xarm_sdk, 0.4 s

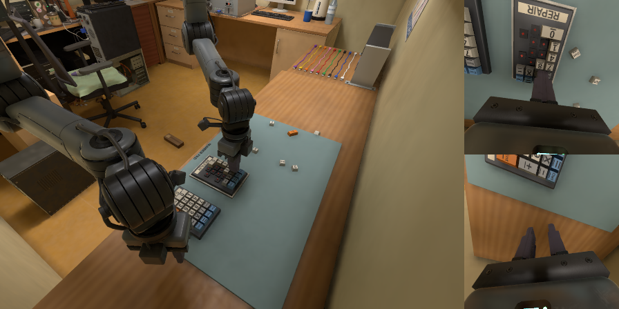R 348 -271 100, 0 0 -100, 87 49 0, 28. L 319 20 61, 0 0 -100, 0 100 0, 0. Base. Camera 526 -348 537, -36 61 -71, 85 52 2
right.set_servo_cartesian([348.1, -270.6, 99.9, 179.9, -0.2, 119.6])
right.set_gripper_position(255)
left.set_servo_cartesian([318.9, 19.9, 60.8, 179.7, -0.1, -179.8])
left.set_gripper_position(0)
base.move(0.0, 0.0, 0.0)

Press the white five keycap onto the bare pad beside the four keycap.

right.set_servo_cartesian([347.9, -270.4, 99.9, 179.9, -0.2, 119.6])
left.set_servo_cartesian([321.9, 97.3, 67.7, 179.7, -0.2, -181.4])
left.set_gripper_position(246)
base.move(-0.1, 0.2, 0.0)
